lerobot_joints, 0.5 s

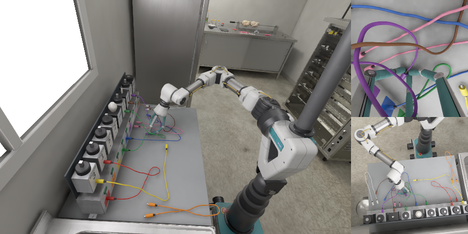R joints 103 67 -104 116 82 -61 -71, 630 -283 13, 32 21 -92, -54 84 1, 7, tips 0 -19 200, 4 2 199, -6 3 201. Torso joints 274. Base. Camera 533 521 781, -4 -79 -61, -100 -2 9
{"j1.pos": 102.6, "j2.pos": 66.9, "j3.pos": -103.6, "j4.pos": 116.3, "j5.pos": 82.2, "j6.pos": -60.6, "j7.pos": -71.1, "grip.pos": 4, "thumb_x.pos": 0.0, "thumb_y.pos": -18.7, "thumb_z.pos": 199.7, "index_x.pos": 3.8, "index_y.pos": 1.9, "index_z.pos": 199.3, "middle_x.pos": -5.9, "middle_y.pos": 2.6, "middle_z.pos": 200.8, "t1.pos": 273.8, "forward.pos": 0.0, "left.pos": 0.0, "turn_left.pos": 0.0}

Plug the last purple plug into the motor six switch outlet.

{"j1.pos": 102.5, "j2.pos": 66.7, "j3.pos": -103.7, "j4.pos": 116.1, "j5.pos": 82.3, "j6.pos": -60.5, "j7.pos": -71.1, "grip.pos": 3, "thumb_x.pos": 0.0, "thumb_y.pos": -8.9, "thumb_z.pos": 196.4, "index_x.pos": -8.9, "index_y.pos": -5.2, "index_z.pos": 193.6, "middle_x.pos": 8.6, "middle_y.pos": -5.5, "middle_z.pos": 193.8, "t1.pos": 273.6, "forward.pos": 0.0, "left.pos": 0.0, "turn_left.pos": 0.0}
